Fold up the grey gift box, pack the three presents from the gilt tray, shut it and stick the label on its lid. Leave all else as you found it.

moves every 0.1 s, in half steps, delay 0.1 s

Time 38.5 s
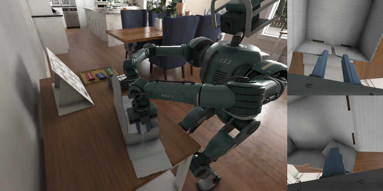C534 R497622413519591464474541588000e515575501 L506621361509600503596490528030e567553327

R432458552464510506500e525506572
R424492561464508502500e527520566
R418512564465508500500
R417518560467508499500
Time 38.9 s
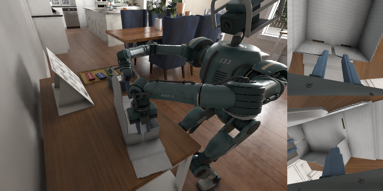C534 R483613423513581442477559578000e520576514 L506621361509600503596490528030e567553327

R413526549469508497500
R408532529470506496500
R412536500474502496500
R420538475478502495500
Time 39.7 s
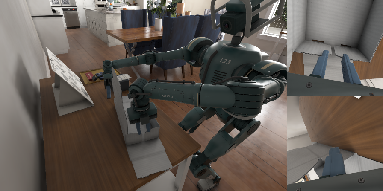C534 R456623424512557418483582555000e517589500 L506621361509600503596490528030e567553327

R567522524519510512500e531488602
R574512502526510517500
R569504470532514523500
R557502454534522531500
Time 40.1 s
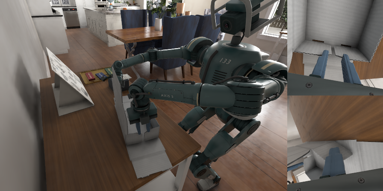C534 R469626424502567426481573565000e522586516 L506621361509600503596490528030e567553327

R548504442531520536500
R543508439531516536500
R520510442530514532500
R492506448529512530500
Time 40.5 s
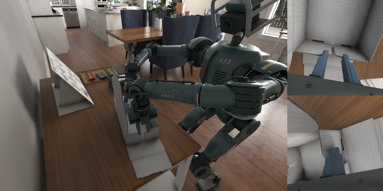C534 R481627413475579444475551582000e520577514 L506621361509600503596490528030e567553327

R471504453529508528500
R461502456526506525500
R469500470516504517500
R485502487
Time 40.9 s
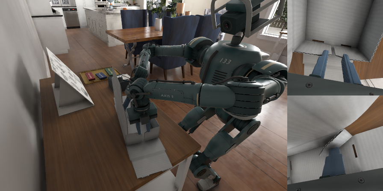C534 R477627403455581462472528592000e515574497 L506621360509600503596490528030e567553327

hold
R498502498500500500500
hold
L499530496500500498505
R513490513502500498500
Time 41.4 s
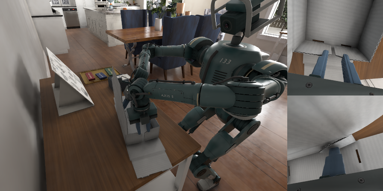C534 R476627402452581465472524593000e514574494 L506621360509600503596490528030e567553327

R534476531503498493500 L499528496500498500500
R534462541506496482500 L497526497
R519454539513492468500
R510450535517490459500 L497528497500500498500
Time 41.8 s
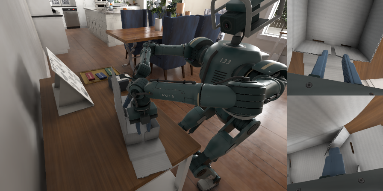C534 R481622408457584466473524593000e515571500 L506621360508600503595491529031e567553326

R508450535517490457500
R498472556517490467500e506474515
R484498584516492480500
R475518606517494486500
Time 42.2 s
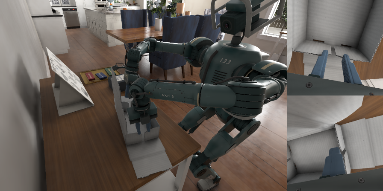C534 R483612416482595474472520594000e515565501 L506621360508600503595491529031e567553327

R473520609517494486500
R473522607517492486500
R473522607518492488500e515498538
R473530605518494488500
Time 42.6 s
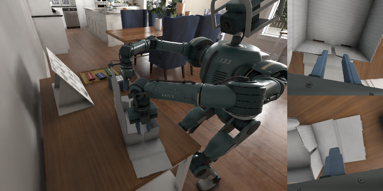C534 R478615439493599485468512594000e519566511 L506621360508600503595491529031e567553327

R475542596518494488500
R483570568512496491500
R489592533
R494582510
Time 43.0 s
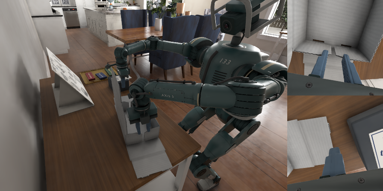C534 R474624458501600496465504594000e521568517 L506621360508600503595491529031e567553327

R497554503
R498532498
R498528498
R498520498
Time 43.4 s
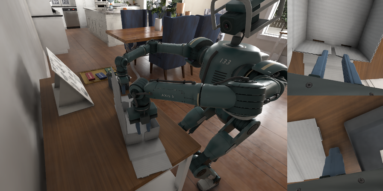C534 R473636460501600496465504594000e521573517 L506621360508600503595491529031e567553327

hold
hold
R499510488e496498493
R503508479e493492487
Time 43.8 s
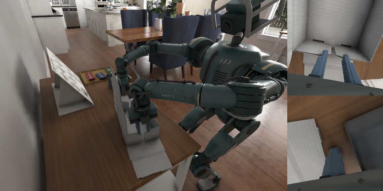C534 R473637460501600497465503594000e521574517 L506621360508600503595491529031e567553327

R505506470e492498483
R506506472e493502485
R504506481
hold
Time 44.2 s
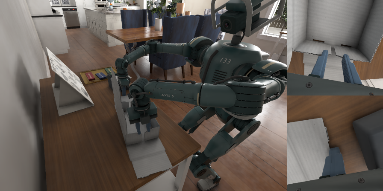C534 R474637456501600497465503594000e520572515 L506621360508600503595491529031e567552327

R502506489
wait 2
R502502489
R501498487497498503500
R501492487490500509500
R503488487483500514500 L499528496
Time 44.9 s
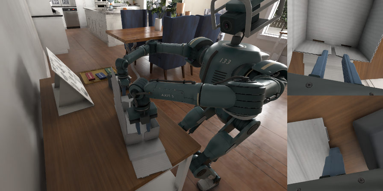C534 R474637456500600498465502594000e520572515 L506621360508600503595491529031e567553327

R503484487475502516500
R503482485470504513500
R502478481468506505500
R503478479468506495500
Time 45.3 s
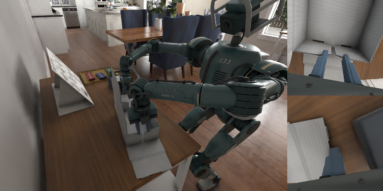C534 R475634455489598483467512594000e525573524 L505621360508600503595491529031e567553326

R505476476467506491500
R508476473465506490500
R509474467462504488500
R511472460462500486500
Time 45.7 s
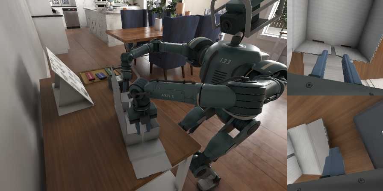C534 R475629453491592463473534590000e529574529 L505621360508600503595491529031e567553326

R514470452462498488500
R513466448465500490500
R515466439468502493500e497504497
R513466429475504498512
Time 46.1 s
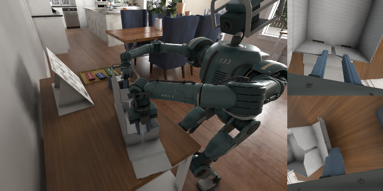C534 R478622445498580441477557579000e530577531 L505621360508600503595491529031e567553326

R512466426495504503500
R509464424512502506526
R509470422522500507500
R511480422527500508526
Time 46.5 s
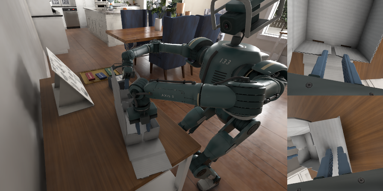C534 R481614431496577436478562575016e526575526 L505621360508600503595491529031e567553326

R506494429529502510500
R503506440529504512522
R500520455528504514500e478468437
R500528465526504517509e484472446
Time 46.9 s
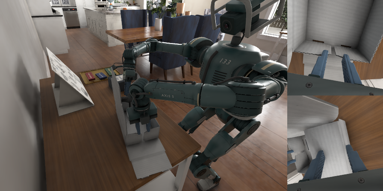C534 R483612416490587452475545586051e518569511 L505621360508600503595491529031e567553327

R500536473525504519500
R499544478525504521500
R496548484523504521500
R494548491523504521492
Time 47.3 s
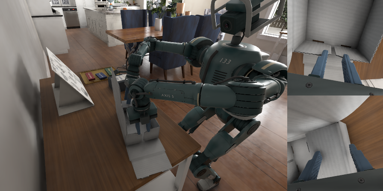C534 R483618410477592468472525593060e515564499 L505621360508600503595491529031e567553327

R492548502523502521500
R491546506521502520481
R492544510514500517500
R496542511509500512490
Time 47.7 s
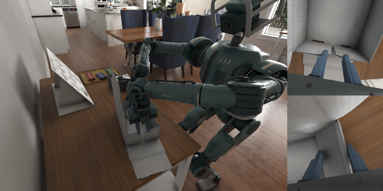C534 R482627410462591484472506596045e514565492 L505621360508600503595491529031e567553327

R497534515504500507484
R498520517499500504475
R497512515
R497510515502502500490
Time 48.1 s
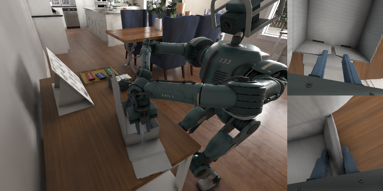C534 R482631413455588485471501596026e514566493 L505621360508600503595491529031e567553326

R495506515506502499490
R497502515508502498490
R495498513506502499490
R496496509504502499492
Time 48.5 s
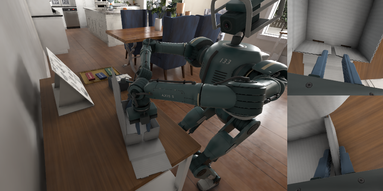C534 R482631414455588485471502596017e514566495 L505621360508600503595491529031e567553326

R495496505504502499493
R497498503504502499494
R497500503502502500495
R497500503502502498495
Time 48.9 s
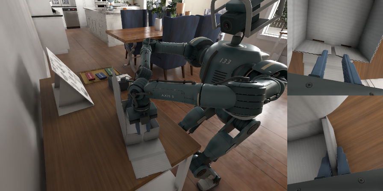C534 R482630415455588486471500596009e514566495 L505621360508600503595491528031e567553326

R496500501500502498495
R496502501500502498507
R496516501e500500500
R496528501
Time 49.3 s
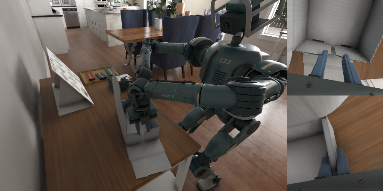C534 R482631415455588486471500596009e514566495 L505621360508600503595491529031e567553326

R496532501
R498536500
R498532500
R498526500
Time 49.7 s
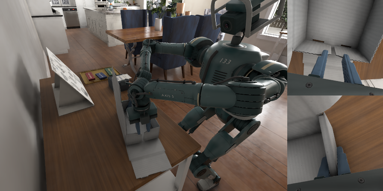C534 R482634415455588486471501596010e514567494 L505621360508600503595491529031e567553327

hold
hold
R496516501 L500490498
R498512500 L501458494499496496469
R498510500 L502456481500478500500
